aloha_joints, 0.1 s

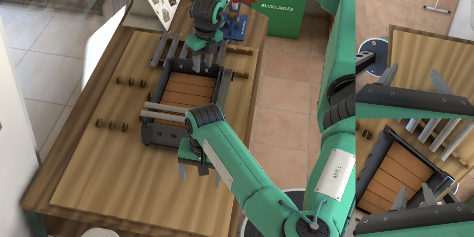R joints 99 29 -98 110 -84 84 -62, 514 -68 149, 0 0 -100, -62 -79 0, 36. L joints 124 80 -124 132 -86 86 -36, 402 373 142, -1 0 -100, 100 8 -1, 80. Torso joints 639. Base. Camera 252 1129 1121, 19 -68 -71, -96 -29 2
[2.162, 1.401, -2.165, 2.301, -1.505, 1.503, -0.621, 0.72, 1.735, 0.509, -1.710, 1.918, -1.463, 1.468, -1.082, 0.33, 0.639, 0.000, 0.000, 0.000]

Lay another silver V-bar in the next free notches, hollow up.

[2.161, 1.401, -2.166, 2.301, -1.507, 1.501, -0.620, 0.72, 1.753, 0.611, -1.738, 1.974, -1.464, 1.457, -0.974, 0.33, 0.640, 0.000, 0.000, 0.000]
